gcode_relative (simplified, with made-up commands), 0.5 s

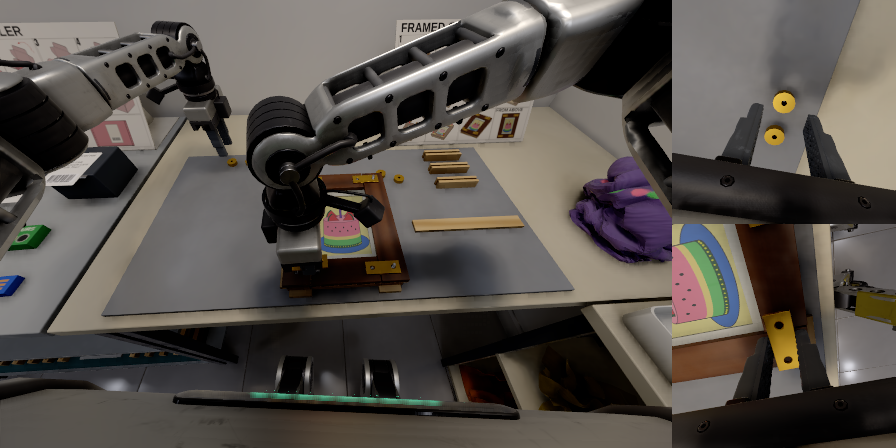R 284 53 84, 0 0 -100, -99 -13 0, 23. L 608 306 71, 0 0 -100, 100 10 0, 40. Base. Head 2 53. Camera 114 3 407, 60 2 -80, 4 -100 0

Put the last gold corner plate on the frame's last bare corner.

T1 G91 G1 X-3.0 Y5.5 Z-7.3 A-0.4 B0.0 C-1.5 S0.1
